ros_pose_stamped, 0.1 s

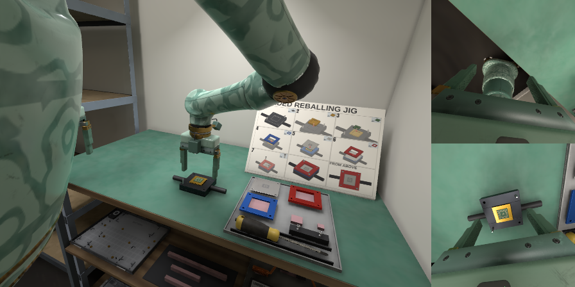R 417 -330 878, 0 0 -100, -48 -87 0, 98. L 408 45 952, 0 0 -100, 0 -100 0, 110. Base. Camera -174 -303 1190, 93 -12 -35, -11 -99 5
right_pose: {position: {x: 0.4174, y: -0.3296, z: 0.8778}, orientation: {x: -0.968, y: 0.250, z: -0.001, w: 0.001}}
right_gripper: {position: 0.0977}
left_pose: {position: {x: 0.4083, y: 0.0451, z: 0.9518}, orientation: {x: -1.000, y: 0.000, z: 0.000, w: 0.000}}
left_gripper: {position: 0.1100}
base: {forward: 0.0000, left: 0.0000, turn_left: 0.000}

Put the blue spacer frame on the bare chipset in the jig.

right_pose: {position: {x: 0.4076, y: -0.3416, z: 0.8799}, orientation: {x: -0.968, y: 0.250, z: 0.001, w: 0.001}}
left_pose: {position: {x: 0.4082, y: 0.0450, z: 0.9518}, orientation: {x: -1.000, y: 0.000, z: 0.000, w: 0.000}}
